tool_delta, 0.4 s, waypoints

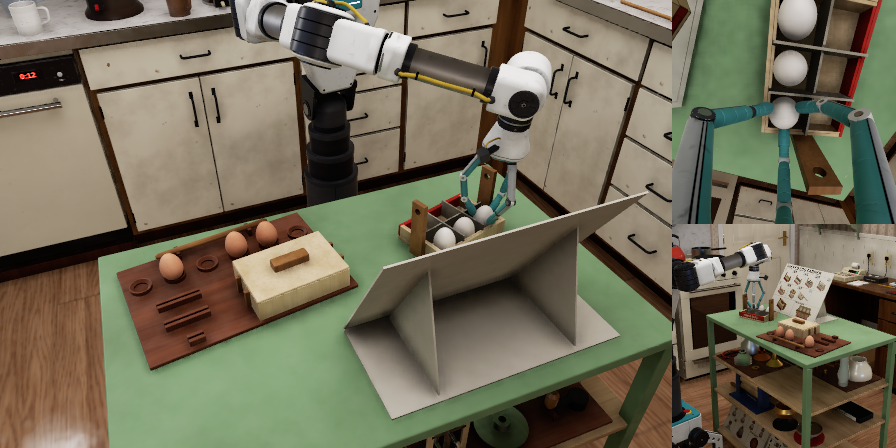R 281 685 934, -11 99 4, -25 -7 97, 32, tips 0 -21 199, 20 11 199, -19 11 199. Base. Camera 737, -2 60 80, 100 3 0

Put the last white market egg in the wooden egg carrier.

R500500500500500500505t500497500i502502500m498502500 B500500500
